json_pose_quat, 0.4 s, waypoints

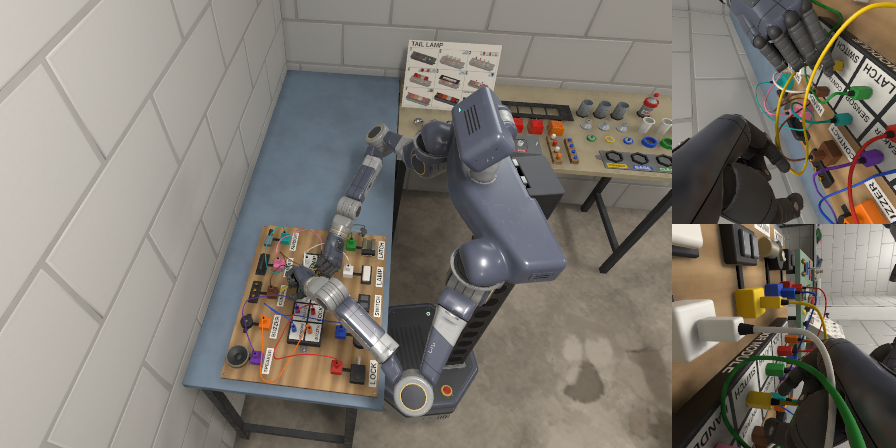R 445 -45 75, 71 21 -68, -17 98 12, 14, tips 15 27 124, 15 67 125, 7 43 71, -10 40 66, -21 39 59. L 531 65 161, 67 -3 -74, 13 99 8, 13, tips 15 -28 124, 15 -67 125, 7 -43 74, -10 -40 66, -21 -39 59. Base. Camera 451 696 1289, -5 -61 -79, -100 9 0
{"right": {"position": [0.445, -0.045, 0.075], "rotation": [0.392, -0.057, 0.914, 0.090], "gripper": 0.014, "thumb": [0.015, 0.027, 0.124], "index": [0.015, 0.067, 0.125], "middle": [0.007, 0.043, 0.071], "ring": [-0.010, 0.040, 0.066], "little": [-0.021, 0.039, 0.059]}, "left": {"position": [0.531, 0.065, 0.161], "rotation": [0.361, 0.074, 0.929, 0.013], "gripper": 0.013, "thumb": [0.015, -0.028, 0.124], "index": [0.015, -0.067, 0.125], "middle": [0.007, -0.043, 0.074], "ring": [-0.010, -0.040, 0.066], "little": [-0.021, -0.039, 0.059]}, "base": [0.000, 0.000, 0.000]}

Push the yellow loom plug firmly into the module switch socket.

{"right": {"position": [0.445, -0.045, 0.076], "gripper": 0.013, "middle": [0.007, 0.043, 0.074]}, "left": {"position": [0.531, 0.065, 0.162], "middle": [0.007, -0.044, 0.074], "ring": [-0.010, -0.040, 0.065], "little": [-0.022, -0.039, 0.059]}}
